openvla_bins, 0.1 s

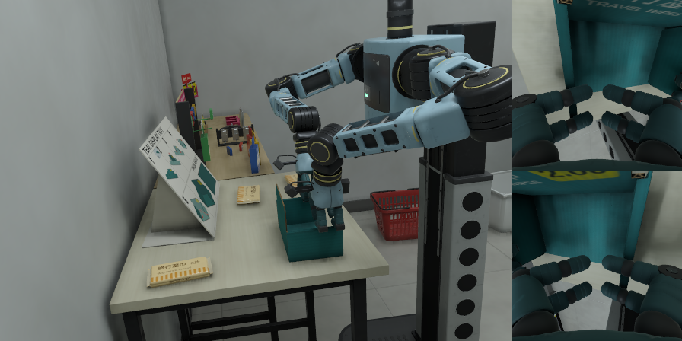R 149 87 1101, 11 99 -1, -6 1 100, 11, tips 19 -14 109, 19 13 109, -19 13 109, -19 -13 109. L 159 124 983, 6 80 59, -11 -59 80, 9, tips 19 14 109, 19 -12 108, -19 -12 108, -19 14 109. Base. Camera 507, -10 -95 -31

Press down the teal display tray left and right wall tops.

127 122 126 128 128 128 53 128 128 128 128 128 128 128 128 128 128 128 128 127 122 126 128 128 128 60 128 128 128 128 128 128 128 128 128 128 128 128 128 128 128
